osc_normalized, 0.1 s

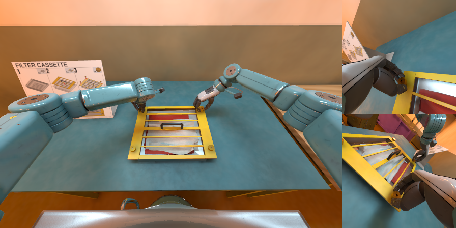R 563 -171 60, 0 -1 -100, -7 100 -1, 17, tips 15 31 124, 24 62 125, 6 63 125. L 559 166 61, 0 0 -100, -67 -74 0, 17, tips 14 -30 125, 24 -62 126, 6 -62 125. Base. Head 0 50. Camera 138 0 521, 64 0 -77, 0 -100 0

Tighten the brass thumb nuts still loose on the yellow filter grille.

[0.000, 0.000, 0.000, 0.012, -0.001, -0.262, 0.96, 0.000, 0.000, 0.000, 0.000, 0.000, 0.000, 0.000, 0.000, 0.000, 0.001, -0.005, 0.000, 0.001, 0.000, -0.259, 0.96, 0.000, 0.000, 0.000, 0.000, 0.000, 0.000, 0.000, 0.000, 0.000, 0.000, 0.000, 0.000, 0.000, 0.000]
